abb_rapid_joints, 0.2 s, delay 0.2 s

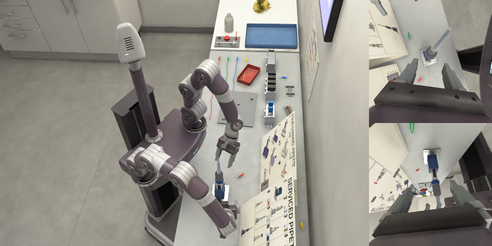R joints 0 41 29 71 -143 -77 29, 418 -56 226, -48 58 -66, -77 -64 -1, 94. L joints 3 0 24 133 49 34 45, 298 107 272, 1 -42 -91, -100 -3 1, 62. Torso joints 778. Base. Camera 866 -647 1707, -47 44 -76, 76 64 -10
T_ROB_R: MoveAbsJ [-0.5,41.0,29.1,70.9,-143.2,-77.5,29.2], vmax, fine, tool0;
T_ROB_R: g_MoveTo 94.0;
T_ROB_L: MoveAbsJ [3.1,0.2,24.1,132.8,49.2,34.1,44.6], vmax, fine, tool0;
T_ROB_L: g_MoveTo 61.7;
Set_torso [778.4];
Set_base [0.0,0.0,0.0];

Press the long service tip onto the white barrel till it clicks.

T_ROB_L: MoveAbsJ [21.0,0.5,19.0,130.8,34.6,44.2,42.6], vmax, fine, tool0;
T_ROB_L: g_MoveTo 69.6;
Set_base [-0.2,0.0,0.0];
